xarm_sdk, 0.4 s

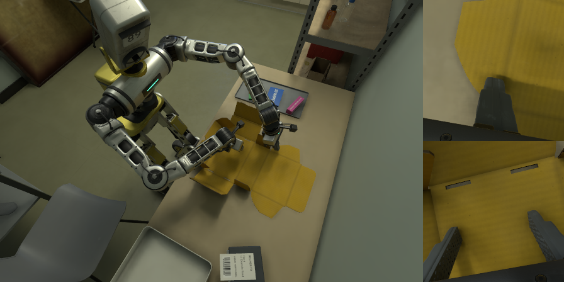R 458 46 18, 0 41 -91, 100 0 0, 79. L 645 116 32, 36 1 -93, 1 -100 0, 0. Base. Camera 654 -424 908, -28 42 -86, 87 49 -5
right.set_servo_cartesian([458.3, 45.6, 17.7, 179.9, -24.4, 90.1])
right.set_gripper_position(608)
left.set_servo_cartesian([644.7, 116.3, 31.6, -179.7, -21.3, 0.4])
left.set_gripper_position(0)
base.move(0.0, 0.0, 0.0)

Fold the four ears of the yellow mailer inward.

right.set_servo_cartesian([457.2, 45.0, 5.0, 180.2, -23.8, 90.1])
right.set_gripper_position(609)
left.set_servo_cartesian([642.7, 116.9, 29.8, -179.8, -21.2, 0.4])
